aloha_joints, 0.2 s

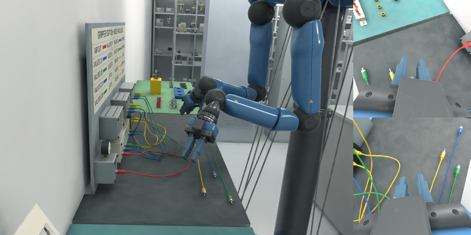R joints -32 -11 118 -47 -105 80, 394 -202 122, 34 -62 -71, -88 -48 0, 23. L joints -3 -17 123 -38 -81 57, 413 333 124, 40 59 -70, 83 -56 0, 23. Torso joints 782. Base. Camera 509 1245 529, -5 -96 -29, -100 4 5
[-0.055, -0.302, 2.152, -0.665, -1.408, 0.989, 0.24, -0.567, -0.189, 2.056, -0.815, -1.825, 1.402, 0.24, 0.782, 0.000, 0.000, 0.000]

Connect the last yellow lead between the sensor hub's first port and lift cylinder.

[-0.098, -0.298, 2.127, -0.729, -1.504, 1.129, 0.24, -0.431, -0.252, 2.085, -0.808, -1.792, 1.418, 0.24, 0.782, 0.000, 0.000, 0.000]
